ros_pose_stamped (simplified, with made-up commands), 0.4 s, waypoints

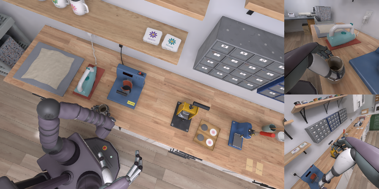R 351 -116 656, 53 63 -57, 77 -64 1, 114, tips 15 -24 137, 21 109 141, 4 109 141, -13 110 136, -28 111 118. L 427 222 82, 54 26 -80, 42 -91 -1, 60, tips 20 -8 144, 22 -84 142, 3 -83 143, -13 -97 136, -27 -100 121. Camera 380 -127 1302, 28 20 -94, 76 -64 9
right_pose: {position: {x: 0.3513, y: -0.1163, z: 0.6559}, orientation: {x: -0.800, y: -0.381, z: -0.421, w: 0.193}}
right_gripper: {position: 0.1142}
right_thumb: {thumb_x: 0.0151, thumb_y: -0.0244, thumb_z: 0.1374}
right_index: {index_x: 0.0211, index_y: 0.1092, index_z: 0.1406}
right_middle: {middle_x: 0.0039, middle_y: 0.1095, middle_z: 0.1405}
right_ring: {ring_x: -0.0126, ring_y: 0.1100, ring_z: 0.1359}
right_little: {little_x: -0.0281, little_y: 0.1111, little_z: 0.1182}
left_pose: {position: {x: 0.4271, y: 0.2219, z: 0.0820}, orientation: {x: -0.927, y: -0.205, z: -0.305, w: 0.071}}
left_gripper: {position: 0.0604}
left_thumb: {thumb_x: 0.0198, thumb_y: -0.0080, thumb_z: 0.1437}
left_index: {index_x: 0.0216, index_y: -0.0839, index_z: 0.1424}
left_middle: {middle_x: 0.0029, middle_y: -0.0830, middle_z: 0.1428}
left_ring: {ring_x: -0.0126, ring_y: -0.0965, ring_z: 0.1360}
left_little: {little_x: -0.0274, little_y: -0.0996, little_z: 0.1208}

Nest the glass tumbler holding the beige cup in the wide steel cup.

right_pose: {position: {x: 0.3512, y: -0.1163, z: 0.6559}, orientation: {x: -0.800, y: -0.381, z: -0.422, w: 0.193}}
left_pose: {position: {x: 0.4267, y: 0.2220, z: 0.0769}, orientation: {x: -0.927, y: -0.205, z: -0.305, w: 0.071}}
left_gripper: {position: 0.0454}
left_thumb: {thumb_x: 0.0198, thumb_y: -0.0240, thumb_z: 0.1437}
left_index: {index_x: 0.0216, index_y: -0.0759, index_z: 0.1424}
left_middle: {middle_x: 0.0029, middle_y: -0.0750, middle_z: 0.1417}
left_ring: {ring_x: -0.0125, ring_y: -0.0964, ring_z: 0.1359}
left_little: {little_x: -0.0274, little_y: -0.0988, little_z: 0.1209}
